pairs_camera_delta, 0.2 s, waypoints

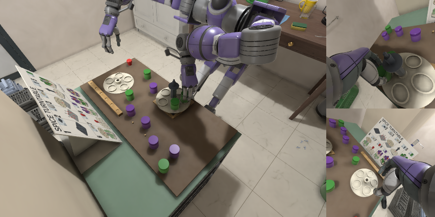R -241 -304 819, 3 62 79, -44 71 -55, 50, tips 15 14 124, 24 79 125, 7 79 126, -10 41 66. L 101 -68 763, 3 62 79, -14 -78 61, 34, tips 15 -22 124, 24 -71 125, 7 -72 125, -10 -43 56. Base. Camera 652, -3 -62 -79

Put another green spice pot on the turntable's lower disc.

R: position x=+0 y=+0 z=+0 grip=-1 thumb thumb_x=+0 thumb_y=+0 thumb_z=+0 index index_x=+0 index_y=+0 index_z=+0 middle middle_x=+0 middle_y=+0 middle_z=+0 ring ring_x=+0 ring_y=+0 ring_z=+0 | L: position x=+0 y=+1 z=+2 rotation rx=+0.0 ry=+0.0 rz=+0.1 grip=-15 thumb thumb_x=+1 thumb_y=-9 thumb_z=-2 index index_x=-1 index_y=+6 index_z=-1 middle middle_x=+0 middle_y=+5 middle_z=-1 ring ring_x=+0 ring_y=+0 ring_z=+0 | base forward=+0 left=+0 turn_left=+0.0
